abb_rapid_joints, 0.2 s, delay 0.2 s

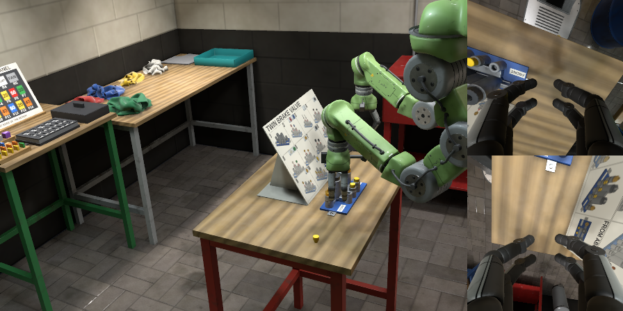R joints 26 -19 63 72 111 158 70, 420 -362 129, 0 0 -100, 97 25 0, 32, tips 18 -24 146, 18 24 146, -18 24 147, -18 -24 146. L joints -23 -34 60 90 114 156 64, 359 79 106, 0 -1 -100, -31 95 -1, 25, tips 18 21 146, 18 -21 146, -18 -21 146, -18 21 146. Torso joints 805. Base. Camera -116 1402 882, 49 -77 -41, -86 -50 -9
T_ROB_R: MoveAbsJ [25.9,-19.3,63.4,72.3,111.1,158.2,70.5], vmax, fine, tool0;
T_ROB_R: g_MoveTo 32.0;
T_ROB_R: Set_thumb [18.1,-24.3,146.4];
T_ROB_R: Set_index [18.4,23.7,146.5];
T_ROB_R: Set_middle [-18.4,23.8,146.8];
T_ROB_R: Set_ring [-18.4,-23.6,146.1];
T_ROB_L: MoveAbsJ [-22.5,-34.4,60.1,90.3,113.7,155.9,64.1], vmax, fine, tool0;
T_ROB_L: g_MoveTo 25.5;
T_ROB_L: Set_thumb [18.4,20.7,146.4];
T_ROB_L: Set_index [18.4,-20.8,146.3];
T_ROB_L: Set_middle [-18.4,-21.1,146.4];
T_ROB_L: Set_ring [-18.4,21.2,146.2];
Set_torso [805.2];
Set_base [0.0,0.0,0.0];

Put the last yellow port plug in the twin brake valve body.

T_ROB_R: MoveAbsJ [25.8,-19.2,63.3,72.3,111.1,158.1,70.6], vmax, fine, tool0;
T_ROB_R: g_MoveTo 32.1;
T_ROB_R: Set_thumb [18.1,-24.0,146.3];
T_ROB_R: Set_index [18.4,23.9,146.1];
T_ROB_R: Set_middle [-18.4,24.1,146.9];
T_ROB_R: Set_ring [-18.4,-23.7,146.1];
T_ROB_L: MoveAbsJ [-5.2,-35.3,52.4,94.5,121.7,145.6,55.0], vmax, fine, tool0;
T_ROB_L: g_MoveTo 25.3;
T_ROB_L: Set_index [18.4,-20.7,146.4];
T_ROB_L: Set_middle [-18.4,-21.6,146.3];
T_ROB_L: Set_ring [-18.4,21.6,146.3];
Set_base [0.2,-0.1,0.0];
